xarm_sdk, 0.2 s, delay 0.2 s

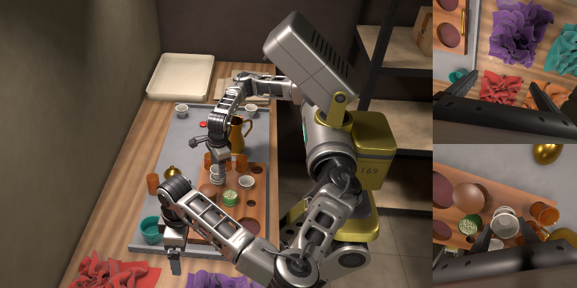R 371 -96 115, 0 0 -100, 50 -87 0, 56. L 420 340 252, 0 0 -100, 0 100 0, 110. Base. Camera 274 881 1063, 8 -76 -65, -99 -10 0
right.set_servo_cartesian([371.2, -96.1, 114.7, -179.9, 0.1, 29.8])
right.set_gripper_position(431)
left.set_servo_cartesian([419.8, 339.9, 251.9, -180.0, 0.0, -179.9])
left.set_gripper_position(850)
base.move(0.0, 0.0, 0.0)

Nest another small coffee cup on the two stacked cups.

right.set_servo_cartesian([371.4, -96.0, 95.4, -179.9, 0.0, 29.8])
right.set_gripper_position(395)
left.set_servo_cartesian([419.9, 340.1, 252.1, -180.0, 0.0, -179.9])
base.move(0.1, 0.1, 0.0)
